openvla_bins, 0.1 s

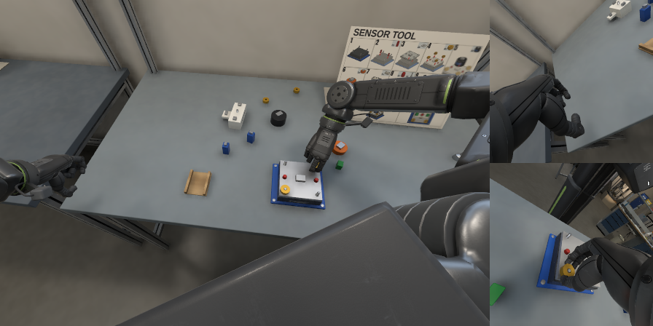R 216 4 614, 0 54 84, -49 74 -47, 19, tips 13 23 104, 20 54 105, 5 55 104, -8 34 53, -18 33 48. L -407 45 505, 0 54 84, -1 84 -54, 20, tips 14 -17 90, 14 -62 92, 5 -36 62, -8 -34 55, -18 -32 50. Base. Head -23 57. Camera 582, 0 -54 -84

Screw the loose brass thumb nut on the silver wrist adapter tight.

128 128 128 128 149 161 13 128 128 128 128 128 128 128 128 128 127 128 127 128 128 127 128 128 128 128 128 128 64 128 128 128 128 128 128 128 128 128 128 128 128 128 128 128 128 128 128 128 128
